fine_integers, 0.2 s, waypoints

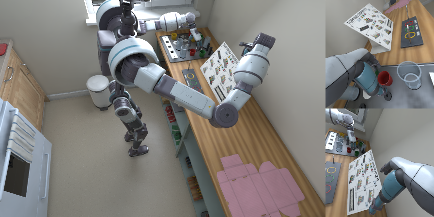R 724 -194 1229, 1 -1 -100, 64 77 0, 119, tips 21 -14 152, 30 130 154, 6 130 155. L 691 352 936, 0 0 -100, -45 89 0, 68, tips 22 -14 153, 30 -102 155, 6 -102 155. Base. Camera -134 -870 2012, 24 51 -83, 94 -34 7
72423,-19396,122943,10597,29484,-57,11900,2133,-1360,15191,2993,12959,15360,576,13027,15451,69065,35160,93555,7295,-30552,-57,6765,2164,-1422,15337,2965,-10238,15495,596,-10215,15453,0,0,0

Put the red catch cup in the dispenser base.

72362,-19371,122983,10600,29481,-50,11900,2124,-1353,15192,2996,12954,15362,572,13022,15453,68985,35015,93066,7208,-30589,-47,6778,2174,-1403,15336,2962,-10259,15496,593,-10192,15449,-9,15,-3
